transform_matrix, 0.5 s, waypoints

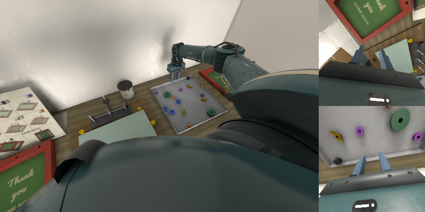R 566 -449 872, 0 -1 -100, 7 100 -1, 38. L 317 351 1044, -1 1 -100, 71 -71 -1, 45. Base. Head -31 53. Camera 92 -38 1366, 52 -31 -80, -51 -86 0
right matrix: -0.997 0.074 0.000 0.566 0.074 0.997 -0.010 -0.449 -0.001 -0.010 -1.000 0.872; gripper: 0.038
left matrix: 0.709 0.706 -0.013 0.317 0.706 -0.709 0.006 0.351 -0.005 -0.013 -1.000 1.044; gripper: 0.045
base: 0.000 0.000 0.000
head: -0.540 0.925

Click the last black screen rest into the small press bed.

right matrix: -0.997 0.074 -0.001 0.566 0.074 0.997 -0.010 -0.450 0.000 -0.010 -1.000 0.872
left matrix: 0.709 0.705 -0.013 0.317 0.706 -0.709 0.006 0.351 -0.005 -0.014 -1.000 1.044
base: 0.014 -0.076 -0.031
